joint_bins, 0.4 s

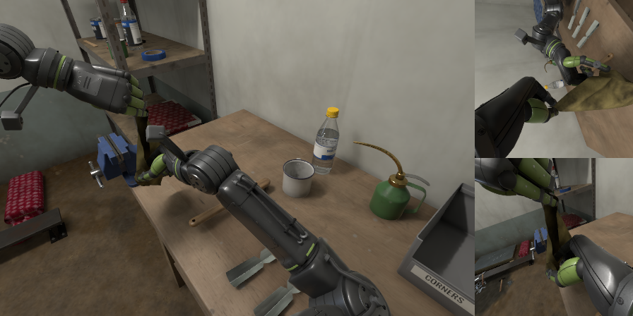R joints 51 45 -40 123 67 -55 71, 453 -32 180, -7 81 -58, 98 17 11, 2, tips 15 35 124, 16 58 125, 6 44 74, -10 40 66, -22 39 59. L joints 105 30 -75 98 97 -55 -54, 510 -34 302, 73 -22 -65, 35 94 7, 0, tips 9 -43 124, 18 -50 125, 6 -45 63, -10 -43 56, -22 -41 51. Torso joints 383. Camera 59 -308 529, 79 13 -60, 13 -99 -4

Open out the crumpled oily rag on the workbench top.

132 126 128 126 130 125 128 9 128 128 128 128 128 128 128 128 128 128 128 128 128 128 128 128 128 128 128 128 128 128 0 128 128 128 128 128 128 128 128 128 128 128 128 128 128 128 128
